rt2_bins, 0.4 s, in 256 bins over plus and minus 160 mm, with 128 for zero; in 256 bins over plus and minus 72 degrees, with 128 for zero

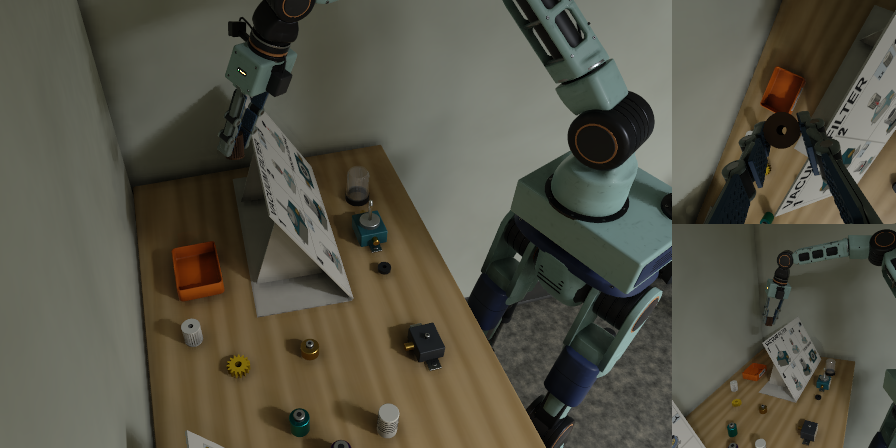R 529 -391 328, 31 -19 -93, -92 -33 -23, 33. Camera 929 428 1001, -43 -57 -70, -80 60 1

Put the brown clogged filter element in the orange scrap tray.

0 177 113 76 124 136 132 255
